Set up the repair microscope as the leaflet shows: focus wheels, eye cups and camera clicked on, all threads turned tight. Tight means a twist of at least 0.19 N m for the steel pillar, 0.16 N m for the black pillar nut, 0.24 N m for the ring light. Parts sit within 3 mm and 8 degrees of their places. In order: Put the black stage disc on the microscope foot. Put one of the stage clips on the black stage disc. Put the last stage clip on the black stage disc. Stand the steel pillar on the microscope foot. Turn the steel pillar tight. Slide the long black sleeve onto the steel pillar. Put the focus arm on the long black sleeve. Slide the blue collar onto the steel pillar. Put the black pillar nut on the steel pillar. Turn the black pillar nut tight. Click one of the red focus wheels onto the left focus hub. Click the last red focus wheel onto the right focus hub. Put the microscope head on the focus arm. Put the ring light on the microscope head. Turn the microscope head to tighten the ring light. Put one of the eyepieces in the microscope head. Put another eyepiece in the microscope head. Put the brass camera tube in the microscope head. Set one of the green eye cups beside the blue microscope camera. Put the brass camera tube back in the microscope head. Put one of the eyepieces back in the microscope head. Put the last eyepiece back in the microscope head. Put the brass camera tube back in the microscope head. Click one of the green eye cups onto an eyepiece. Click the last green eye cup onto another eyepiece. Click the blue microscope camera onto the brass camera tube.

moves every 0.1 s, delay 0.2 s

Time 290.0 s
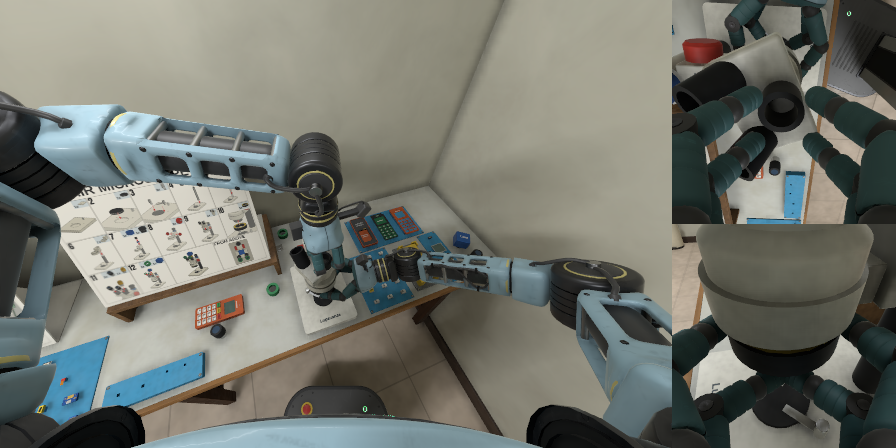C551 R495638316404526490489497599063t519461630i519539631m481506624r481495623e599581283 L495597311499600502545502411027t519521631i519478631m481478631r481522632e421529298 E500550

L499500498501432499500
L500499498501432499500
L499499499500432499500e504488496
L500499499500432499500
L499500499500432499500
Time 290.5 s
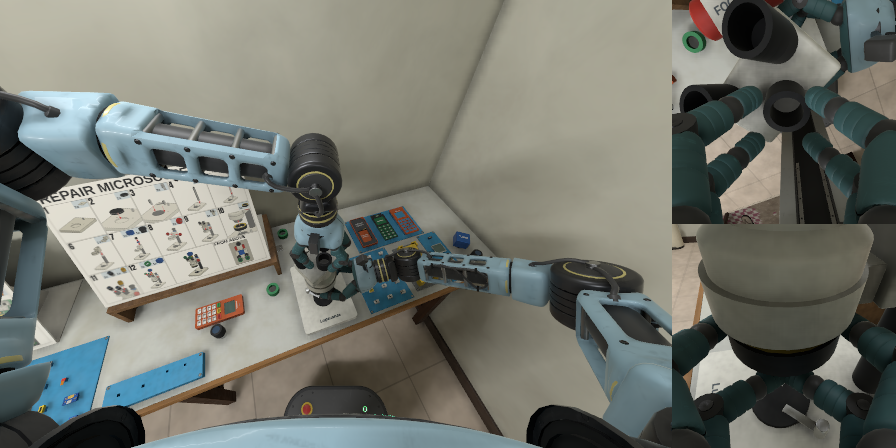C550 R495638316404526490489497599063t519461630i519539631m481506624r481495623e599581283 L495597311500600502600500494027t519521631i519478631m481478631r481522632e422524297 E500550

L500500499500432499500
L499499499501432499500e506486494
L500499499501432499500
L499499498501432499500
L500500498500432498500e508485493
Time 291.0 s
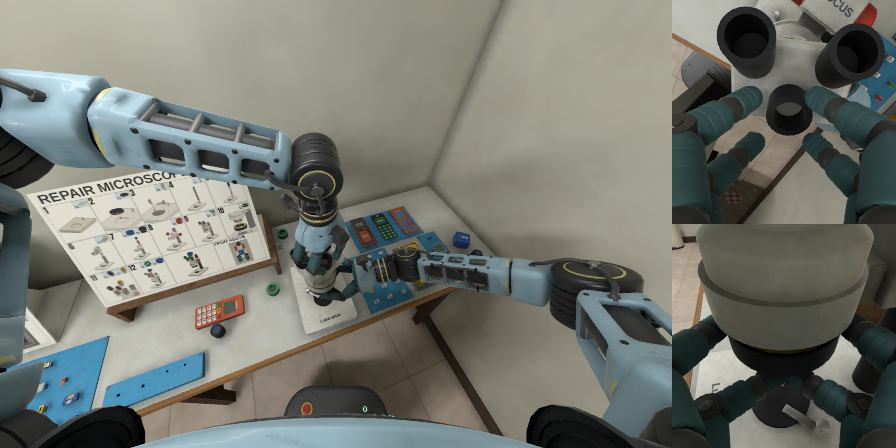C551 R495638316404526490489497599063t519461630i519539631m481506624r481495623e599581283 L495597311500600502555499583027t519521631i519478631m481478631r481522632e424519295 E500550

L499500499500432498500
L499500499500432499500
L499505499500433499500
L500510499500436499500
Rt500538490 L500509499500455499500
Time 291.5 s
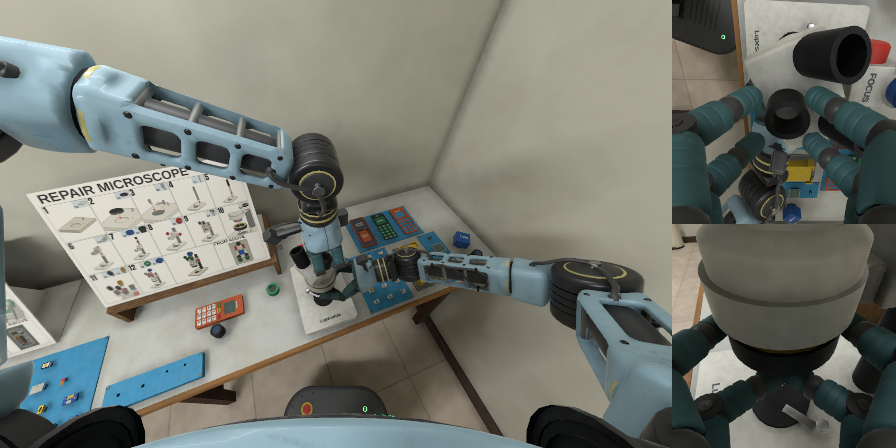C550 R495638316404526490489497599063t519461630i519539631m481506624r481495623e599581283 L495597311500600502455498590027t519521631i519478631m481478631r481522632e428511291 E500550

hold
hold
hold
hold
Lt500495500i500506500m500506500r500494500
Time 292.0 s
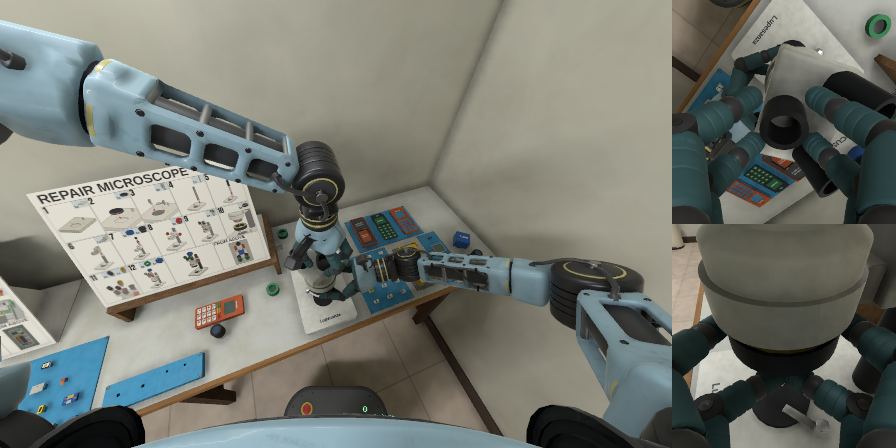C550 R495638316404526490489497599063t519461630i519539631m481506624r481495623e599581283 L495600311500600502413499548027t519521631i519478631m481478631r481522632e431508290 E500550

L499499499i500511500
Lt500494500i500505500m500506500r500494500
Lt500494500i500505500m500501500r500499500
Lt500499500i500501500m500503499r500497499
Lt500496498i500509497m500511496r500488496
Lt500490494i500519491m500522490r500478490
